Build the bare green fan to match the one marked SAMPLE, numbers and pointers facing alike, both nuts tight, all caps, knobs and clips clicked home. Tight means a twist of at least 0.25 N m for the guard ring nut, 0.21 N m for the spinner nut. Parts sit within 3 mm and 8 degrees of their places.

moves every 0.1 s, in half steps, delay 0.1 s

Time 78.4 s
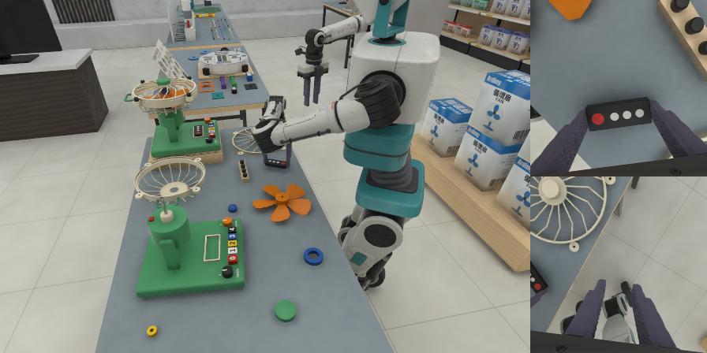C536 R544638573500600500584500554038e609562610 L505681526500600501407500536089e497609451

L470440428499512498500e459468431
L459448403499518498500e457466407
L454458390497524500500
L452462387497526500500
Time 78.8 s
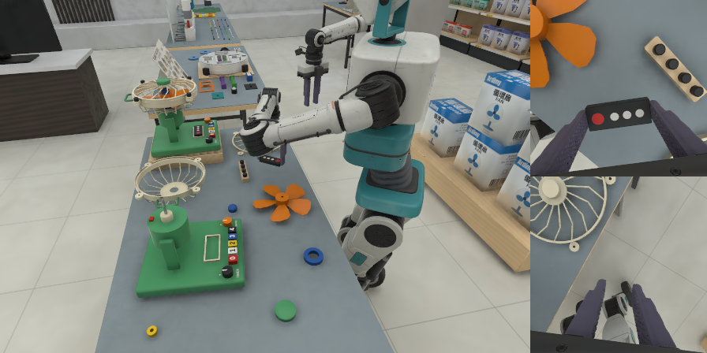C536 R544638573500600500584500554038e609563610 L497670507500600501413499548089e489602432

L451460385499526498500
L452462384499526498500
L452462384497526500500e505460388
L453462385497526500500e514460393
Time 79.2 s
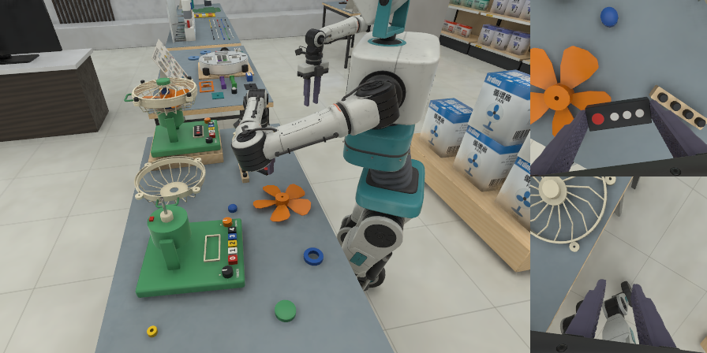C536 R544638573500600500584500554038e609562610 L486661482500600501424499565089e488595406

L452460387499526498500e523462396
L452460387499526498500e531462400
L452460387497526500500
L452462387498526501500
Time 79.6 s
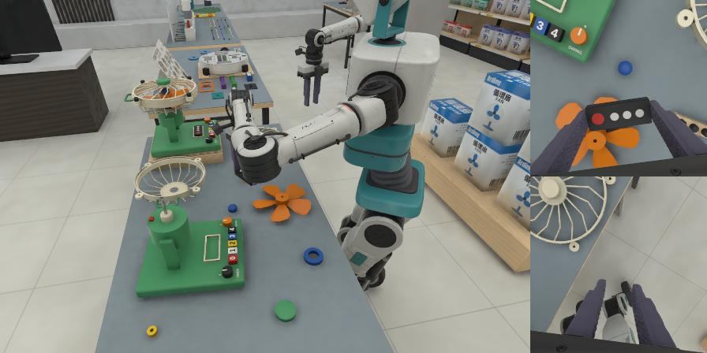C536 R544638573500600500584500554038e609563610 L475652457500600500439500579089e494587384

L452462387500526500500
L452462387499526498500
L453462385497526500500
L452462387498526501500
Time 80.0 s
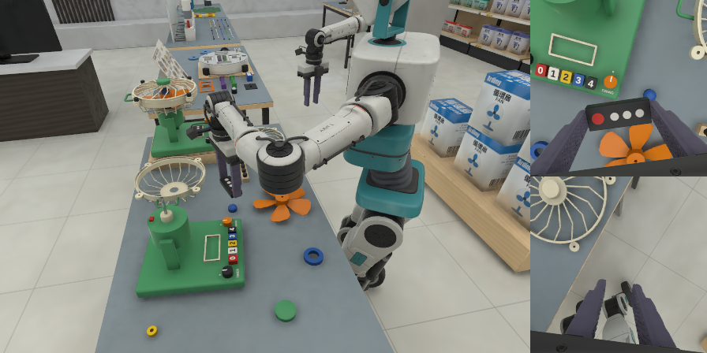C536 R544638573500600500584500554038e609563610 L466645435501600501453500588089e503583371

L453466388498526501500
L455488394498526501500
L460518408498526501500
L476568443498528501500
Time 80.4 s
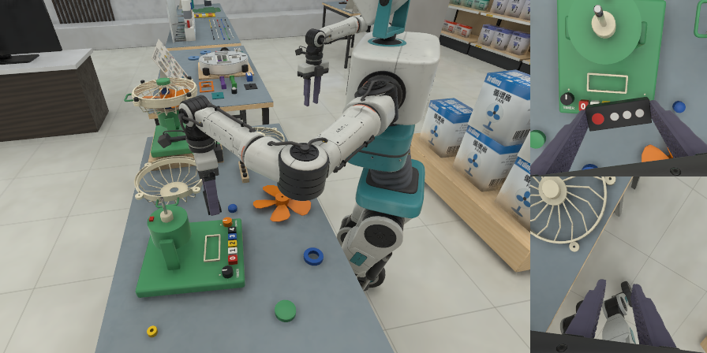C536 R544638573500600500584500554038e609563610 L455641409500600501474499597089e513579361

L492608479498526501500
L498614497498520501500e494512505
L500600503498514501500e491514509
L500568503
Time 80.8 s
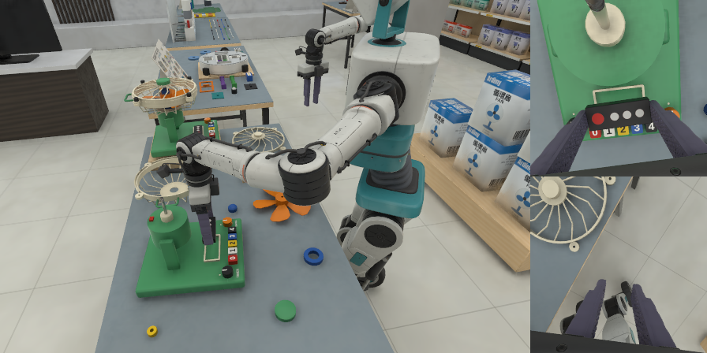C536 R544638573500600500584500554038e609563610 L454662406501600500488500599089e513581361

L503542500500502500500
L502518499
hold
L500500500
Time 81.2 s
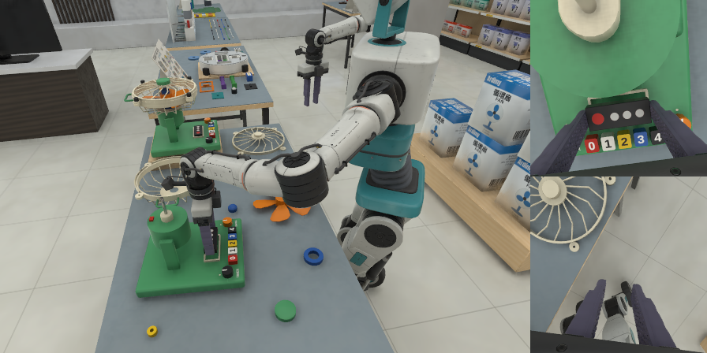C536 R544638573500600500584500554038e609563610 L454670406500600500490500600089e512584363

hold
L500502500
L501516502
L500530503
L498532501
L500524500501500502500
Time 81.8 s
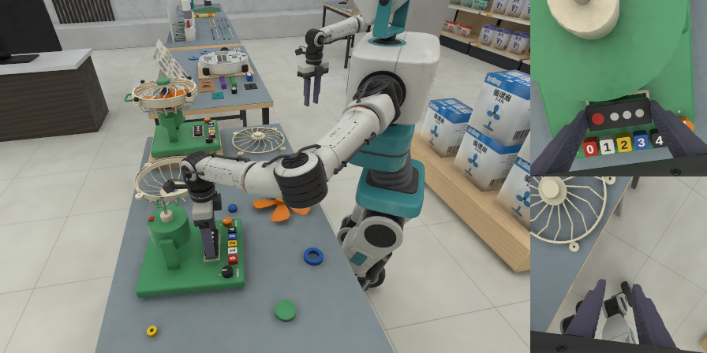C536 R544638573500600500584500554038e609563610 L454674406501600500490500600089e511585364

L501516502
L500508500
L500504500
hold
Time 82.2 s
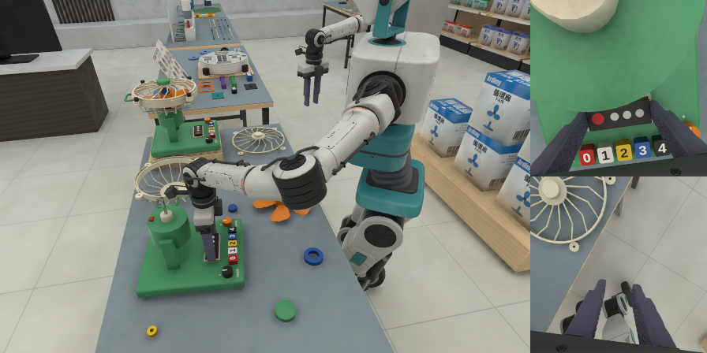C536 R544638573500600500584500554038e609562610 L454677407500600500490500600089e511586364

hold
L500502500500500500510
L500502500500500500509
hold
hold
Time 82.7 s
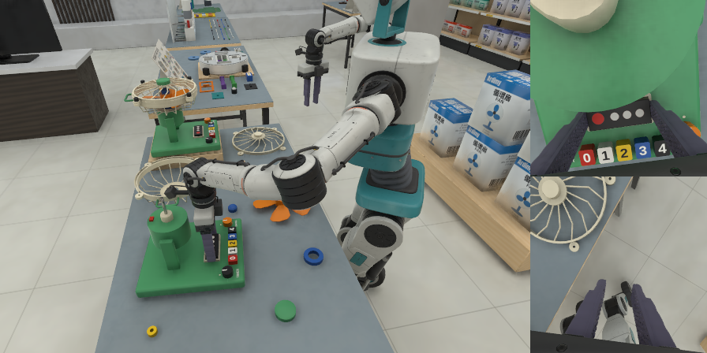C536 R544638573500600500584500554038e609563610 L454677406500600500490500600099e511586364

L500490500
L500470500
L494454522500492500500
L488448561500480500500
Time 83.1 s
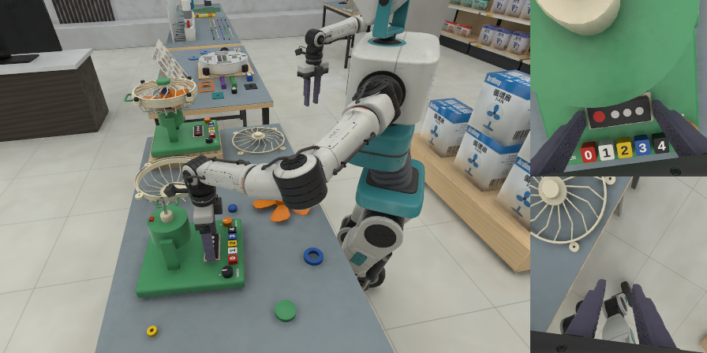C536 R544638573500600500584500554038e609563610 L454673407500600500489500599098e511585363

L478458595500462500460
L475474615500444500460e438516568
L474484623502432499460e436514579
L473486626500428500479
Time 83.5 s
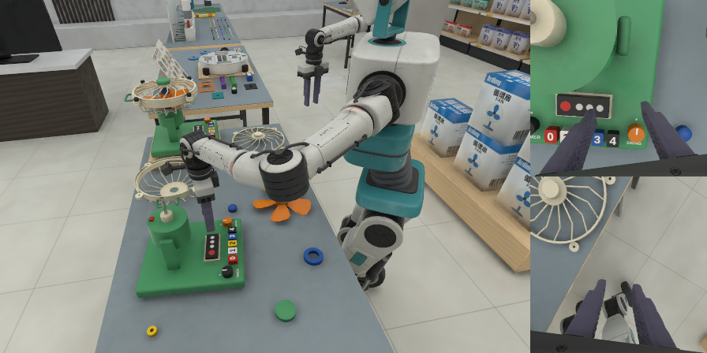C536 R544638573500600500584500554038e609563610 L450665425500600500463500593057e503587372

L473486626500428500500
L472486624500428500500
L472486624501428502500
L473490626501428502500
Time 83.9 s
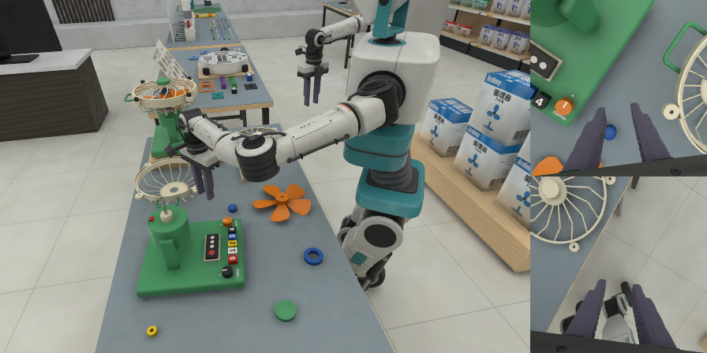C536 R544638573500600500584500554038e609562610 L444662453501600500420501560036e490590394

L473492626501428502500e475498622
L474496623501428502500e484492628
L476500609500438503500
L481510586500454503500
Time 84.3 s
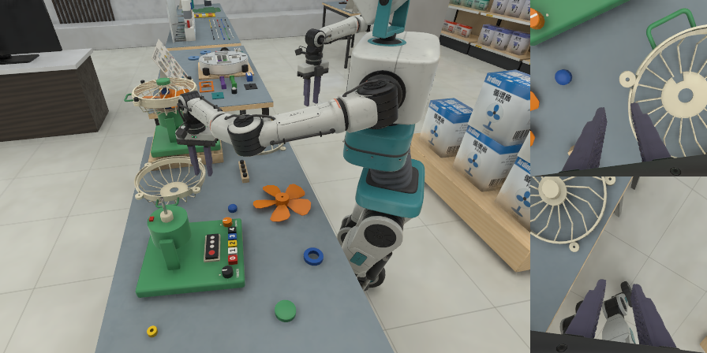C536 R544638573500600500584500554038e609562610 L438660483501600500400501503036e485590429

L486510555501472502500
L492506523
hold
hold
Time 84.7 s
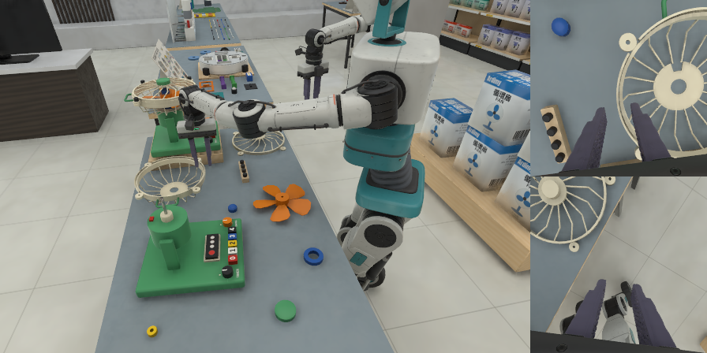C536 R544638573500600500584500554038e609562610 L436662493501600500401501486036e486590438

hold
hold
L512498472500500500510
L525494442
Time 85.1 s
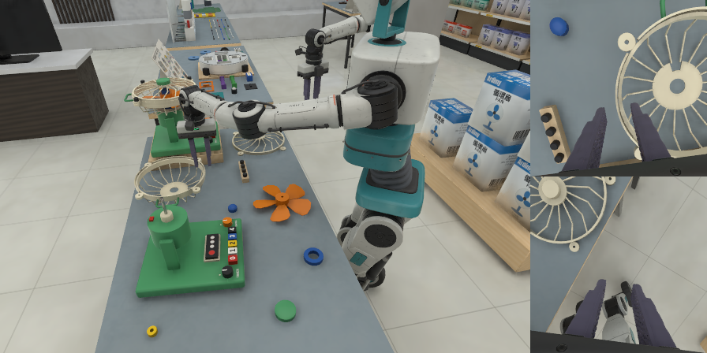C536 R544638573500600500584500554038e609563610 L436662493500600500401500486036e486590434

L536494417
L546498400500502500500
L550502392e516502369
L550504392e525494378
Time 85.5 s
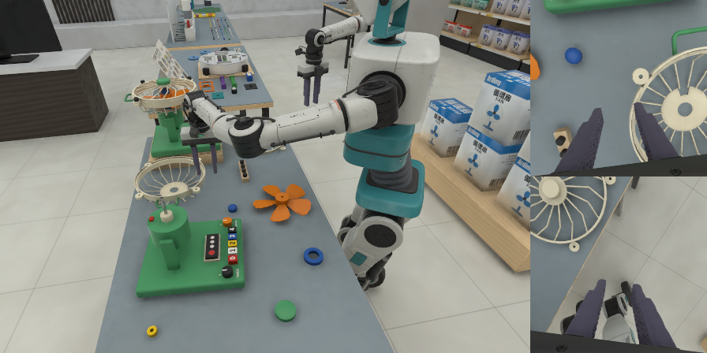C536 R544638573500600500584500554038e609563610 L444661474499600500401499487046e487592407

L551508391500502497500
L550512389
L549512390499502498500
L550512392499502498500
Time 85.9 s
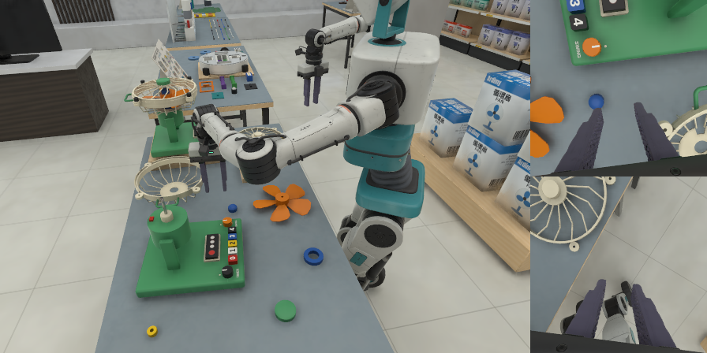C536 R544638573500600500584500554038e609563610 L455663450499600501401499488046e496591383

L549512395
L547512399500502497500
L537516418
L526518441499502498500
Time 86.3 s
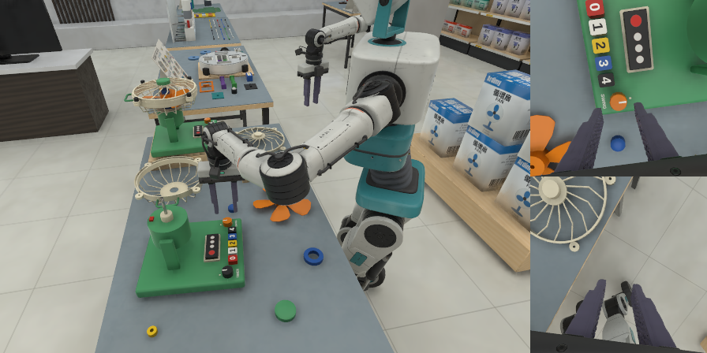C536 R544638573500600500584500554038e609563610 L465666428499600501401499489046e510586365

L515514469
hold
hold
hold
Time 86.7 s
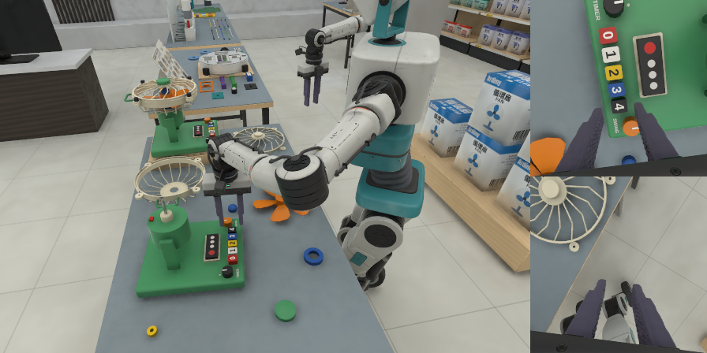C536 R544638573500600500584500554038e609563610 L468668422500600500400500490046e512585363

L497520500
L497538500
L498544501
L498538501
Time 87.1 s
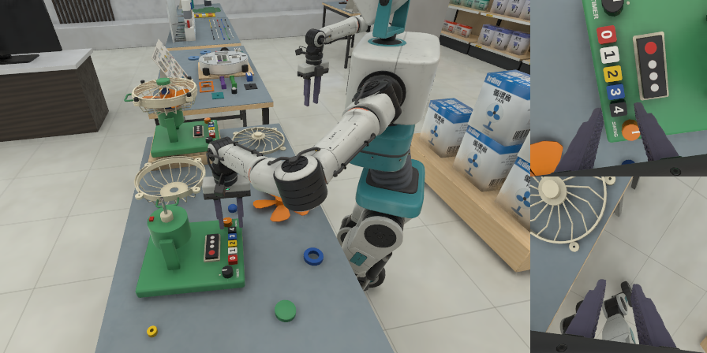C536 R544638573500600500584500554038e609563610 L467673422500600500400500490046e511587364

L500522500
hold
hold
L500500500500498500460
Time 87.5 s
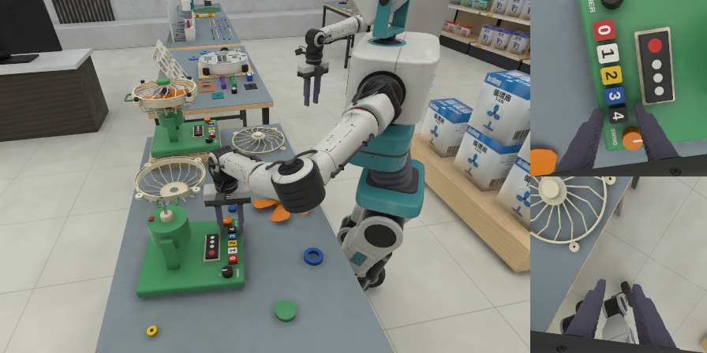C536 R544638573500600500584500554038e609563610 L467677422500600500400500490046e511588364

L500500500500498500460
L500500500500500500460
hold
L500500500500500500462
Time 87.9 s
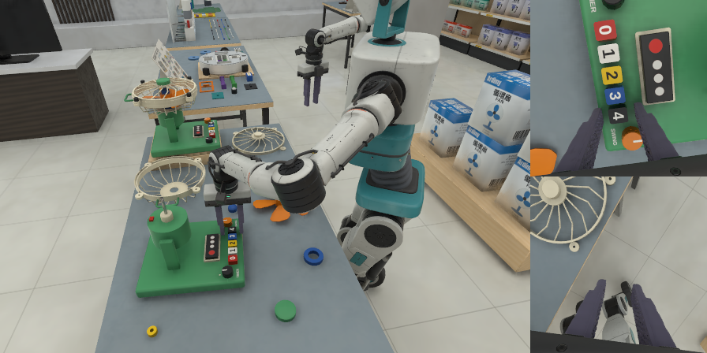C536 R544638573500600500584500554038e609563610 L467677422500600500401500490028e511588364

hold
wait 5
L500504500
L500510500
L500518500
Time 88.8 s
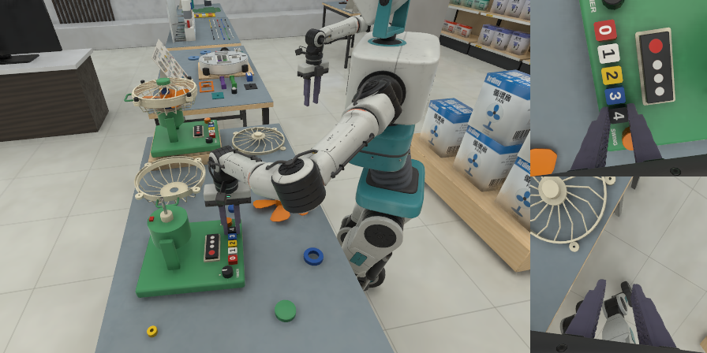C536 R544638573500600500584500554038e609563610 L467677422500600500401500490025e511588364

L500522500
L497522500
hold
hold
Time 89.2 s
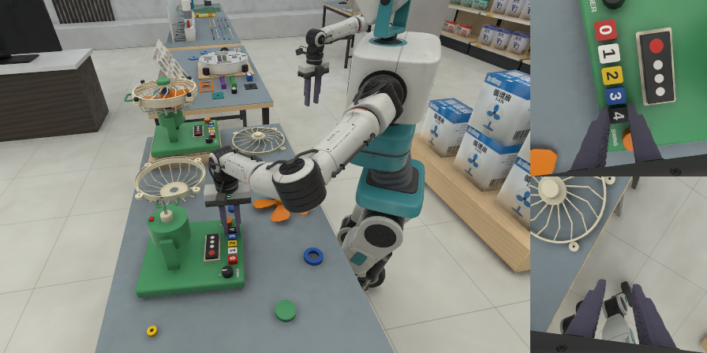C536 R544638573500600500584500554038e609563610 L468678422500600500401500490025e511589365

L499508498
L499496498
L497492500
hold
L497494500
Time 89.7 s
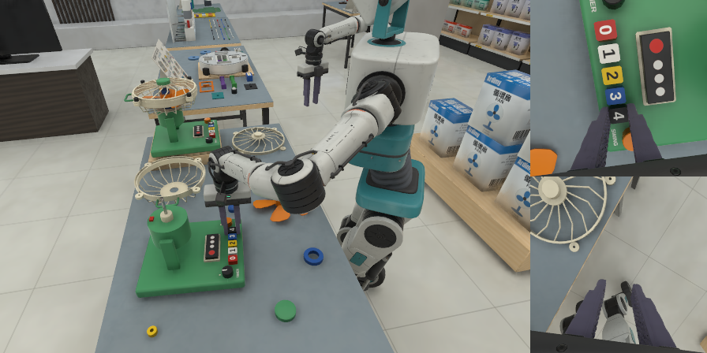C536 R544638573500600500584500554038e609563610 L468678422500600500401500490025e511589364

L497496500
hold
hold
L497496500500500500510
L497496500500500500509
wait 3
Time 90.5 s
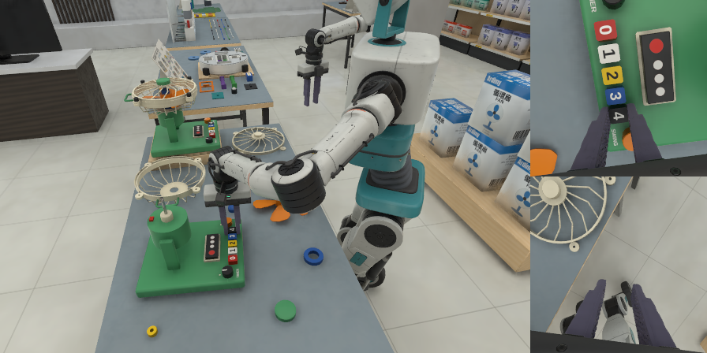C536 R544638573500600500584500554038e609563610 L467678422500600500401500490033e511589364

hold
L503490500
L503470500
L492452516e492486503
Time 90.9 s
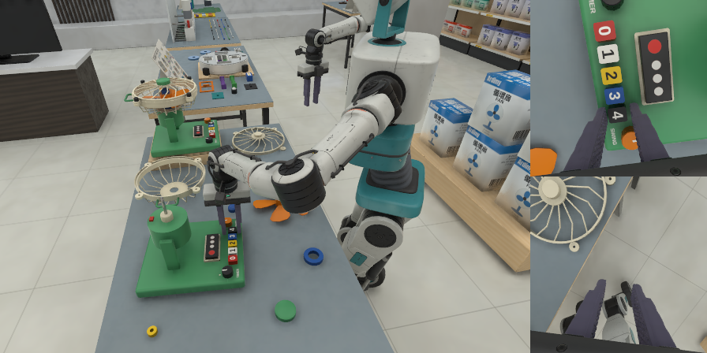C536 R544638573500600500584500554038e609563610 L467676422500600500401500490034e511588364

L479446545e468496528
L467456574e451512551
L458474592e439520572
L454486603500498500500
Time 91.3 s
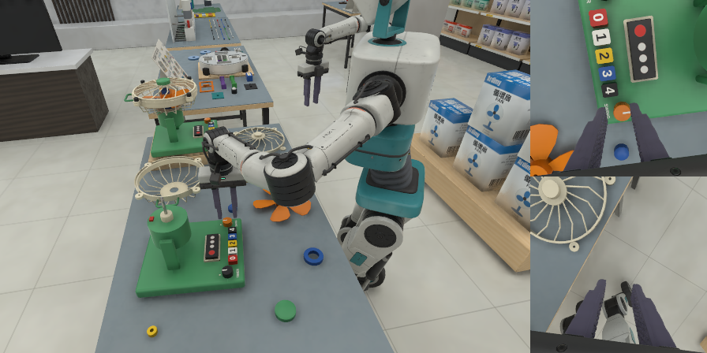C536 R544638573500600500584500554038e609562610 L462665434500600500401500490034e502589374

L453488606
L453488606500498503500
L452488604500498503500
L452490604
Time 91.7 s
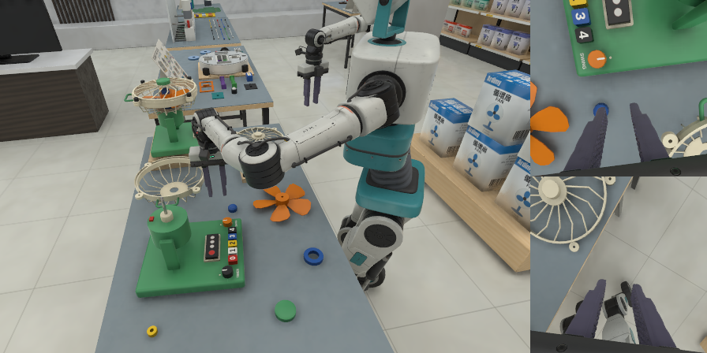C536 R544638573500600500584500554038e609562610 L452663457500600500401500488034e490593396

L452490604501498502500
L452492604501498502500
L454494603e485484625
L458500592500498503500
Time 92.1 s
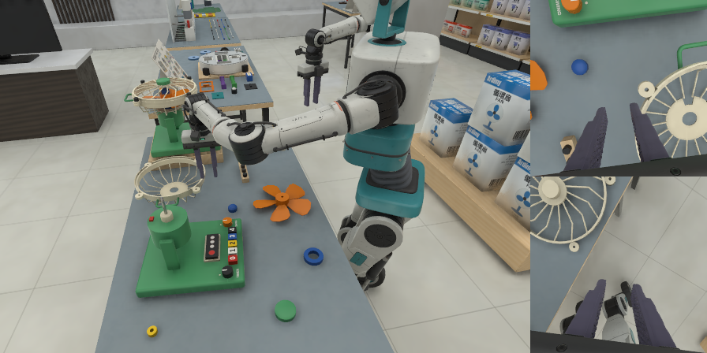C536 R544638573500600500584500554038e609562610 L442661480501600500401501487034e485591423

L467508571
L479512543
L489506515
L494502502
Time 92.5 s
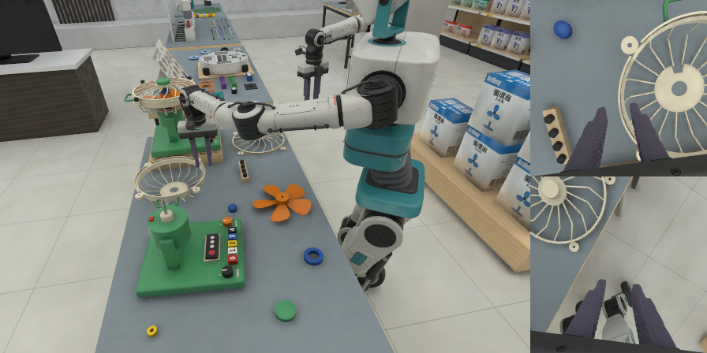C536 R544638573500600500584500554038e609562610 L436662493501600499401501486034e486590438

hold
hold
L499522498
L497542500
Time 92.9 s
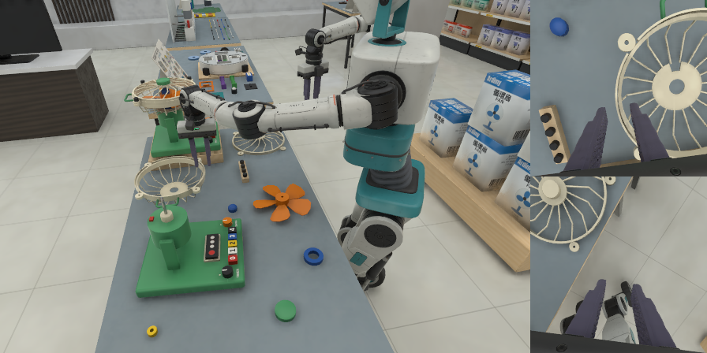C536 R544638573500600500584500554038e609562610 L436662493500600500401500486034e486590438

L497544500
L498534501
L500528500
L500526500
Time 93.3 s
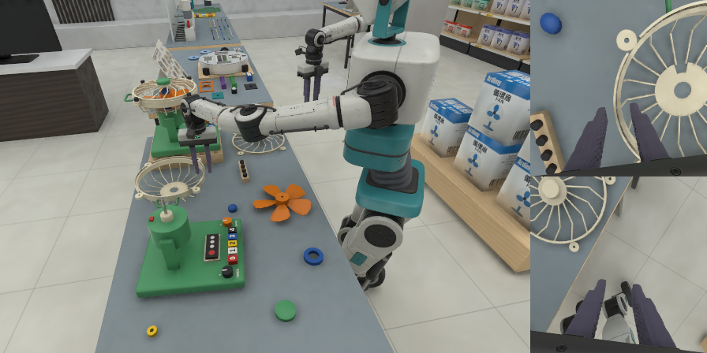C536 R544638573500600500584500554038e609562610 L435671493500600500401500486034e488594441

L500518500
L500506500
hold
L499498498500500500466
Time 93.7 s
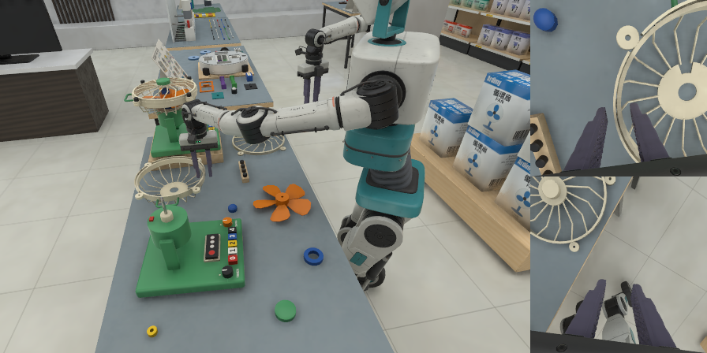C536 R544638573500600500584500554038e609562610 L435674493500600500401500486034e488595441

L500500500
hold
hold
hold
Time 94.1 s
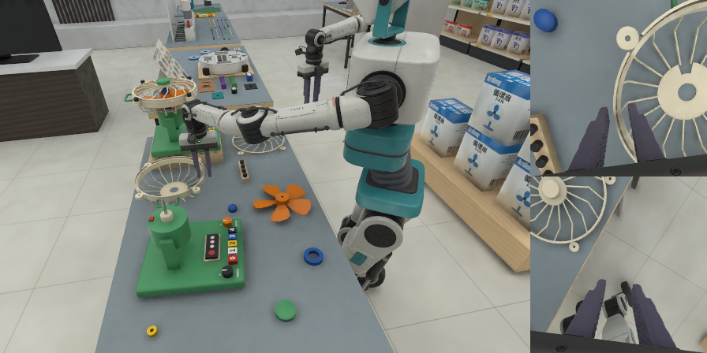C536 R544638573500600500584500554038e609562610 L435674493500600500401500486010e488595441

hold
hold
hold
L500460500
L500420500
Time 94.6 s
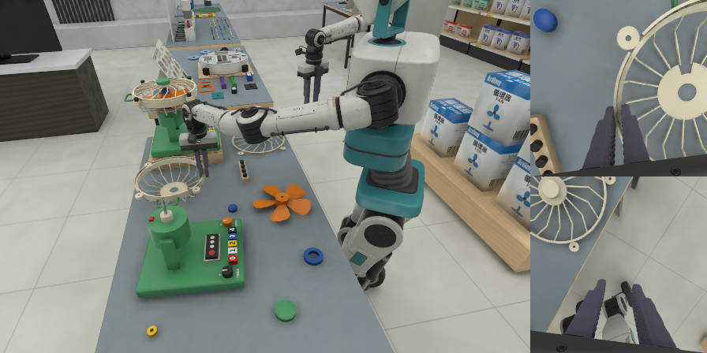C536 R544638573500600500584500554038e609563610 L435673493500600500401500486010e488594440

L498402501e487452479
L500404500
L500404500
L500406500
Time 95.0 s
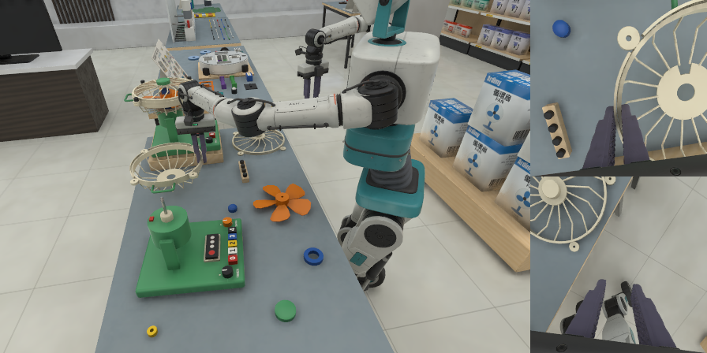C536 R544638573500600500584500554038e609563610 L435652493500600500401500486010e485585437

L500406500
L500406500
L500406500
L500406500
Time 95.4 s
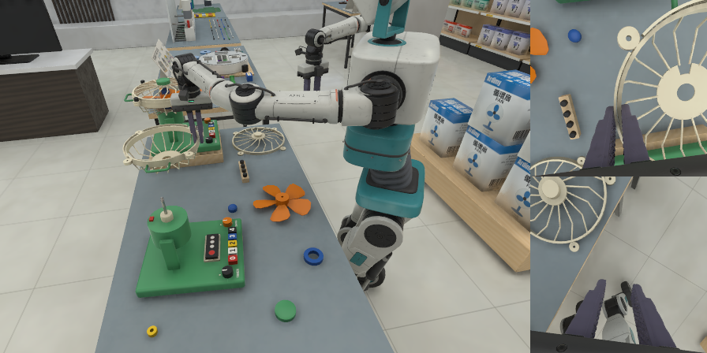C536 R544638573500600500584500554038e609562610 L435632493500600500401500486010e485575438

L498406501e507440517
L498406501
L500406500
L500410500
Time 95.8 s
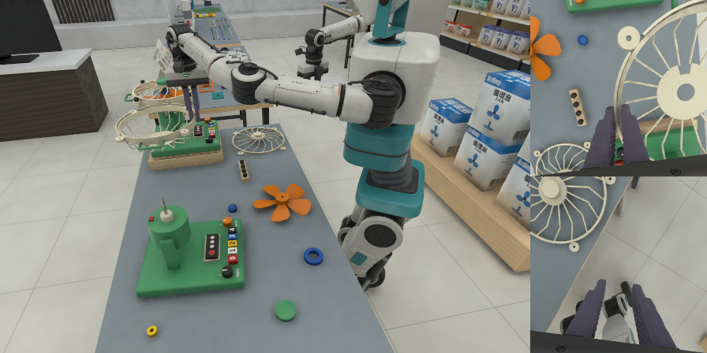C536 R544638573500600500584500554038e609562610 L435611493501600500401501486010e487562443

L500424500
L498440501
L496450501
L498456494
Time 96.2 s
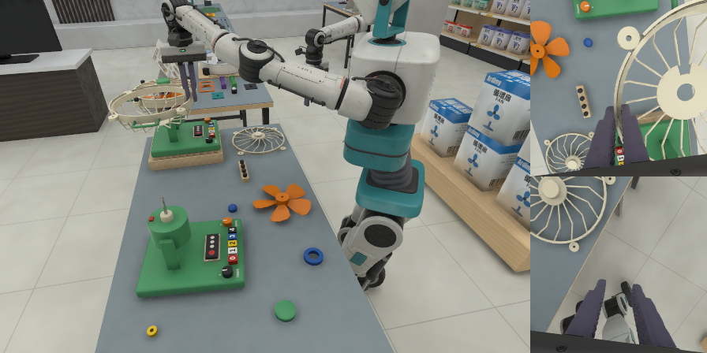C536 R544638573500600500584500554038e609562610 L435596493501600500401501486010e493552453

L498472474500506503500
L497486455500510503500
L496494446500510500500
L500494446500512500500
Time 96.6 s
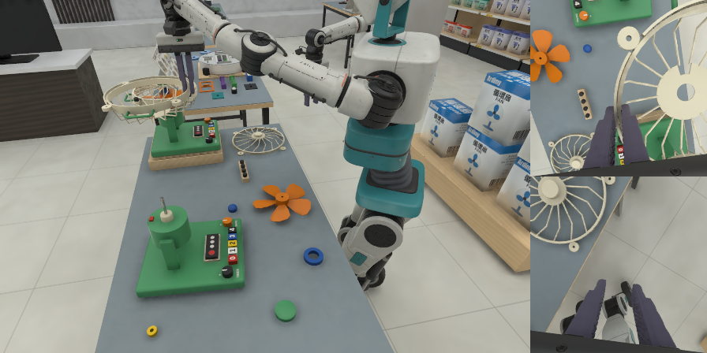C536 R544638573500600500584500554038e609562610 L435590486499600500400499491010e489552442

L499500424500526500500e479514407
L496512389500542500500e480516378
L494518370499552498500e494512370
L496518369499554498500e509498377
